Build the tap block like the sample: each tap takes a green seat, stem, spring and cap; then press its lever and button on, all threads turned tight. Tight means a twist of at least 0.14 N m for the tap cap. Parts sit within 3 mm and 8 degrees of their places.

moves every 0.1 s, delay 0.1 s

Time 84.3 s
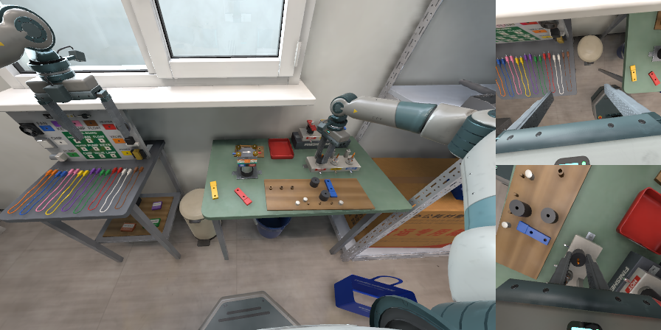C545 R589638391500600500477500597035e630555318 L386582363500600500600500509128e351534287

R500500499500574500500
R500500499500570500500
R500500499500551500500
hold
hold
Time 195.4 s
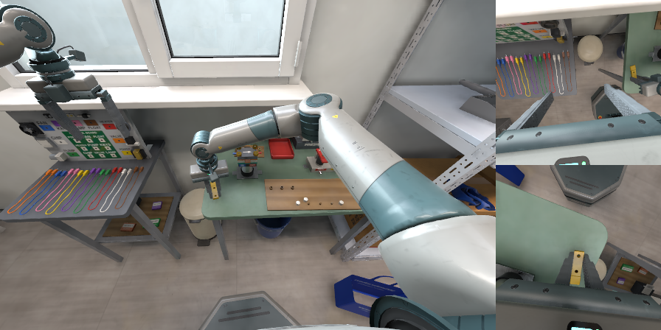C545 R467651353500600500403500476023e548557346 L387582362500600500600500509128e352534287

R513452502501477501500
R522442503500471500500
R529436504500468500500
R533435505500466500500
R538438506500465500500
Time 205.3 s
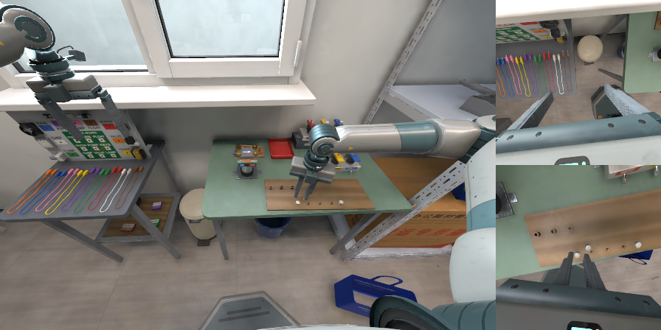C545 R552639340500600501594500466026e632557316 L386582363500600500600500509128e351534287

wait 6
R501500500
hold
hold
hold
R500509499
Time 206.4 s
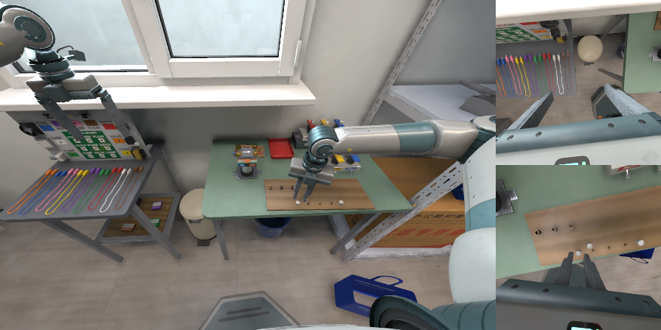C545 R551639340500600500594500466026e632558316 L386582363500600500600500509128e351534287

R500519498
R500525498
R500524499
R500516499
R501509499
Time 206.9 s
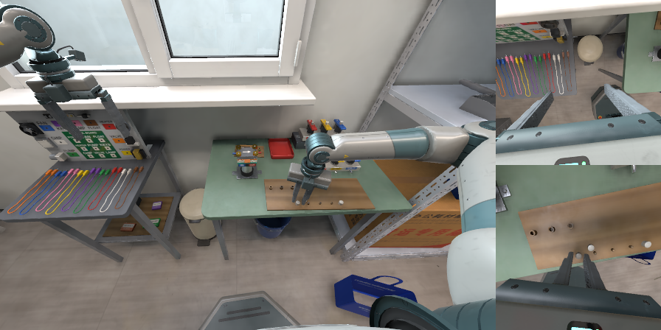C545 R551646339500600500594500466026e631561317 L386582363500600500600500509128e351534287

hold
R501500499500501500474
hold
hold
hold
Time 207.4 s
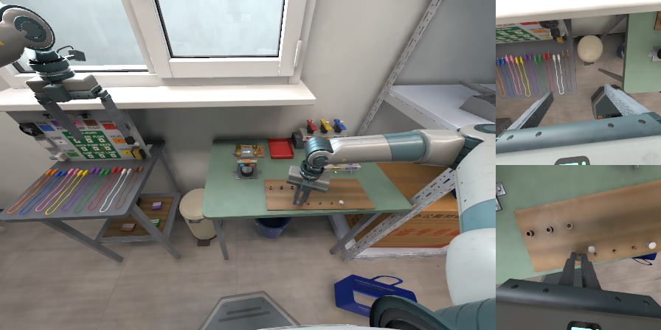C545 R551648339500600500594500465015e631563317 L386582363500600500600500509128e351534287

R500500499
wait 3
R503489503
R507479510
R516473523
R525474536
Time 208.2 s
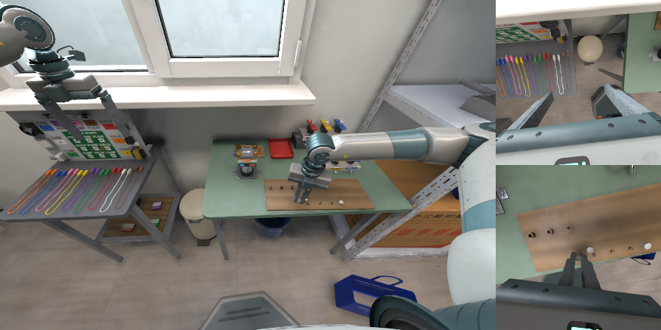C545 R552645341500600500594500465015e632562316 L386582363500600500600500509128e351534287

R532476545e509485492
R536478550
R537478552
R537479552
R537478552501500499500
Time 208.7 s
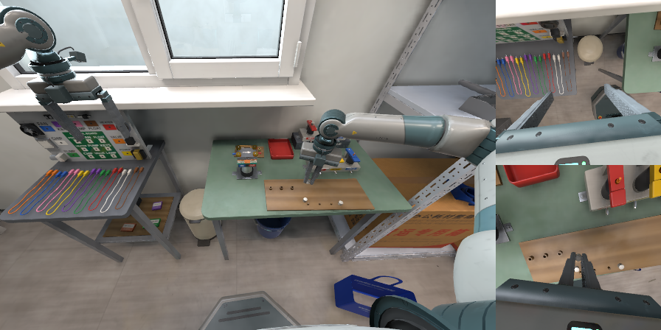C545 R567636362499600499594500465015e636556312 L386582363500600500600500509128e351534287

R537479552
R537478552
R536479552
R534481549
R531486543e485494514
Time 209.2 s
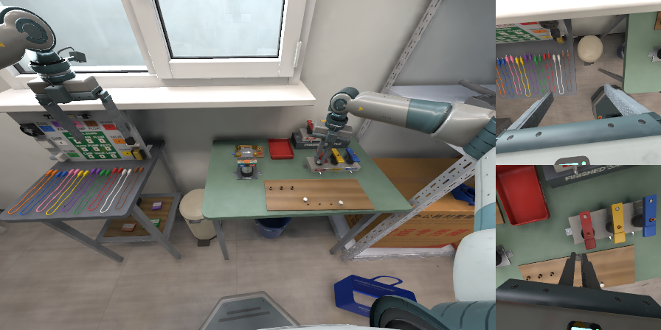C545 R582627383499600499594500465015e633553314 L386582363500600500600500509128e351534287

R523494531
R514502519
R506504508
hold
R501502500
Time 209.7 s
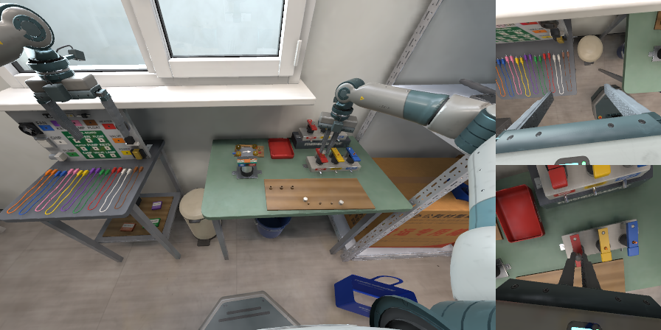C545 R588626391500600500594500465015e631552317 L386581362500600500600500509128e351534287

hold
hold
R500499499
R500500499
R500501499
R500503499
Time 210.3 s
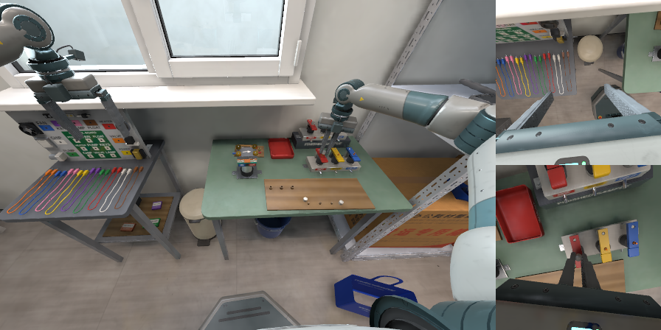C545 R589627391500600500594500465015e631552317 L386582363500600500600500509128e351534287

R500504499
R500504499
hold
hold
hold
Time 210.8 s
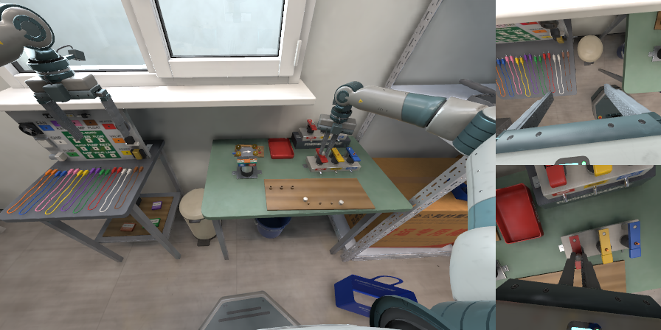C545 R589628391500600500594500465015e631553317 L386582363500600500600500509128e351534287

hold
R500505499
R500510499
R500515499
R500519499
R501520499
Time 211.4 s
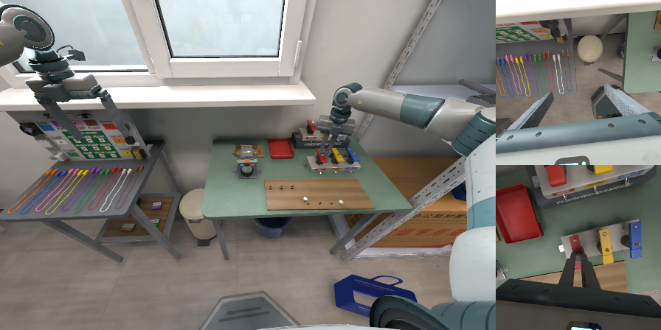C545 R589629392500600501594500465015e631554318 L386582363500600500600500509128e352534288

hold
hold
hold
R501519498
hold
R501514498
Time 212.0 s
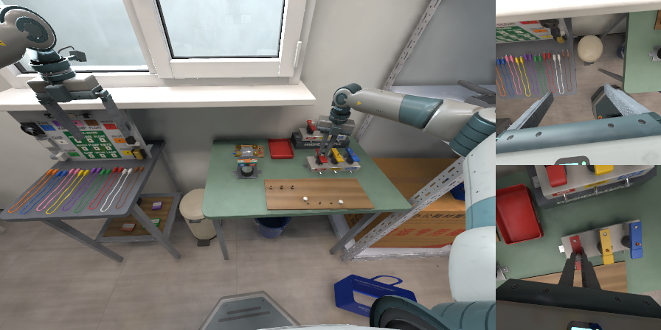C544 R589629393500600501594500465015e631554319 L386582363500600500600500509128e352534289

R501505498
R501500498
R501497498
R501496498
hold
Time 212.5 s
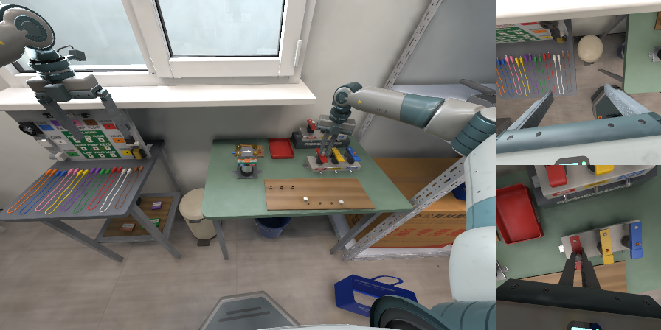C545 R588629391500600500594500465015e630554317 L386582363500600500600500509128e351534288

hold
R500496498
hold
hold
R500498499
R500500499500500500511
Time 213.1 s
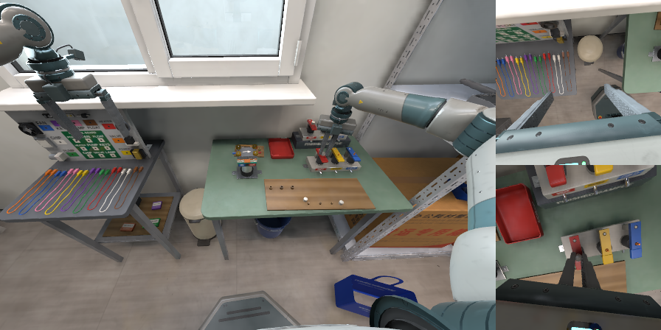C545 R589629391500600500594500465015e631553316 L386581362500600500600500509128e351534287

hold
hold
hold
R500499499499499500500
R499490496500497500500
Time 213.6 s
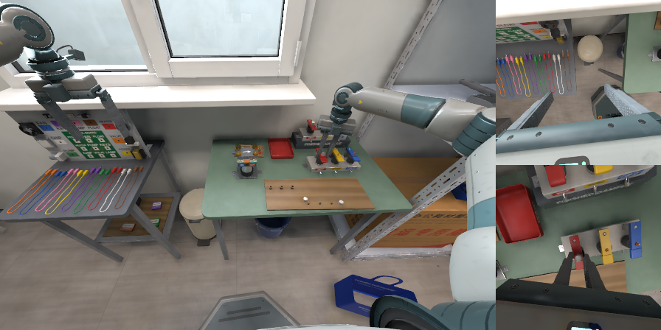C545 R589629391500600500594500465026e631554317 L386581363500600500600500509128e351534287

R496482492500495500500
R490483481500491500500
R483491469500489500500
R476503457500488500500e511497489
R472511449500488500500e512500488
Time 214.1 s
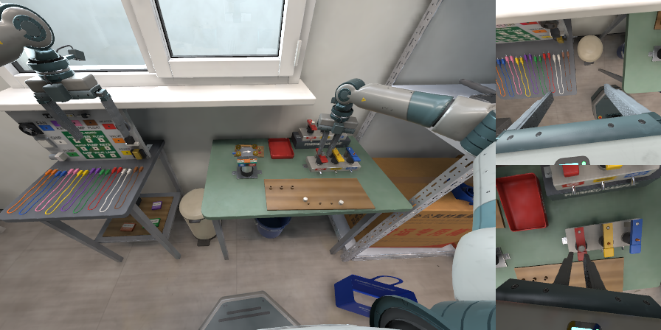C545 R584625383500600500597500477026e634552314 L386581363500600500600500509128e351534287

R469517444500488500500e510504490
R468518442499487500500
R468519442499487501500
R468519442499486501500
R468520442499486501500
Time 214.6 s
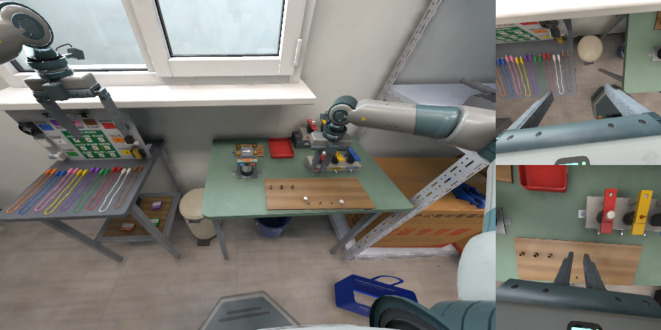C545 R572631364500600501600500493026e637552310 L386581363500600500600500509128e351534287

R469519444499487500500
R474516453499489500500
R480512464499492500500
R488506478500495501500
hold
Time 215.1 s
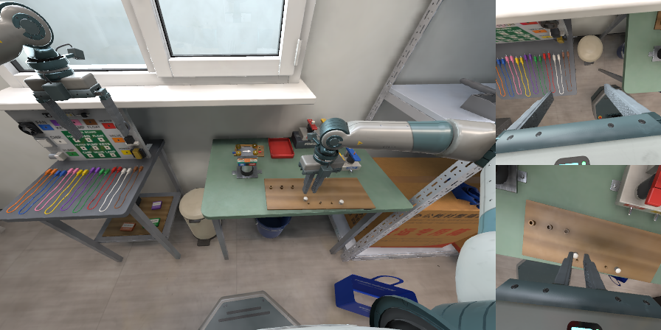C545 R561638345501600500600499509026e637556311 L386581363500600500600500509128e351534288

hold
hold
hold
R500510499
R500519499e495508504
R500526499e496509504
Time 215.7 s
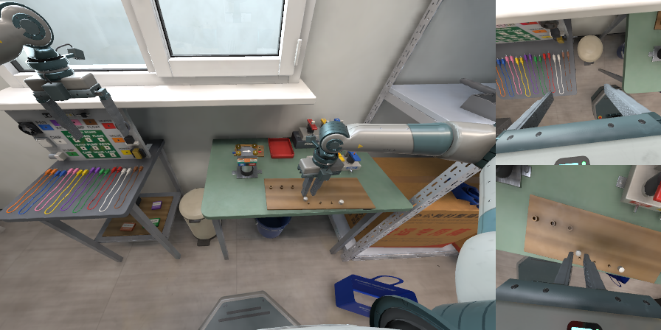C545 R560640343500600500600500510026e637558311 L386581363500600500600500509128e351534288

R500524499500500500500
R501517499
hold
hold
R500500499500500500475
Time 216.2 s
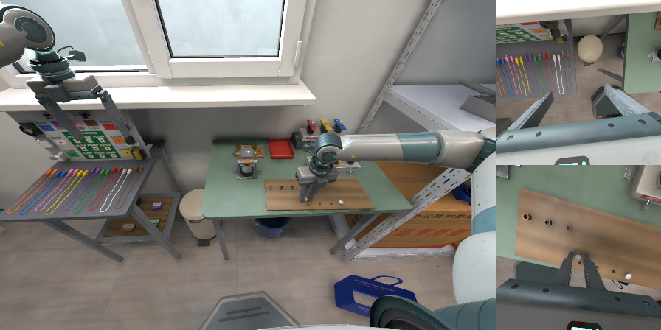C545 R560648343500600500600500510026e636561311 L386582363500600500600500509128e351534287

hold
hold
hold
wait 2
R502487502
R506476506
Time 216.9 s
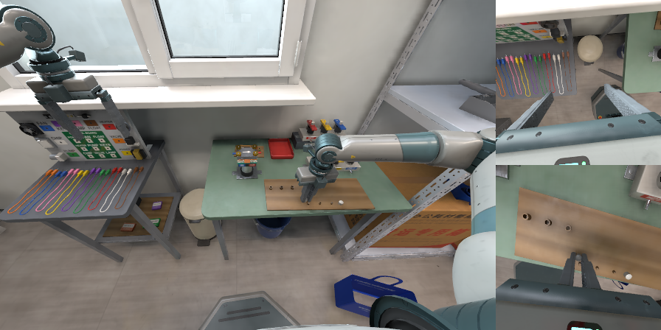C545 R560648343500600500600500510015e636561311 L386582363500600500600500509128e351534287

R517469518
R528470529
R539473540
R544476545
R547477548
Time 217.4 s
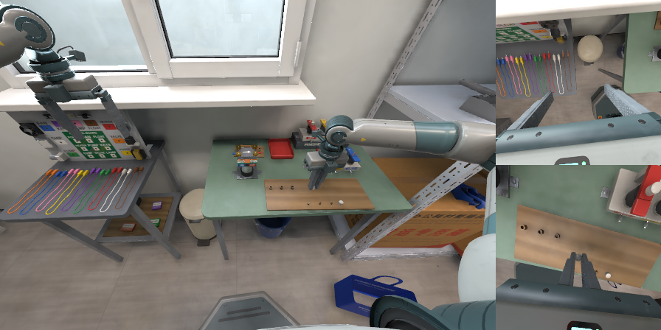C545 R569638353500600500599500510015e639557308 L386582363500600500600500509128e351534287

R547478549
R547478549e499490501
R547479549501501499500
R547481550
R547484550
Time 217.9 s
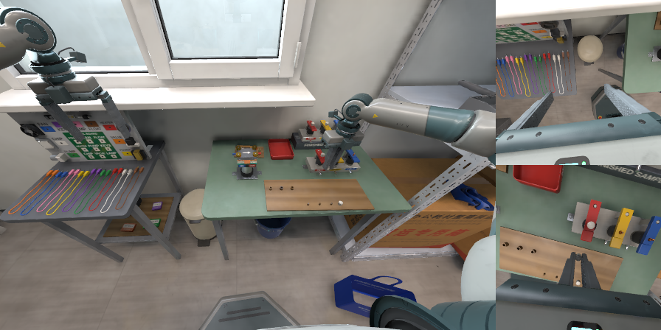C545 R589630373499600499600501510015e641555306 L386583363500600500600500509128e351535287

R546486548
R543489544
R532497532
R520505520
R509507509
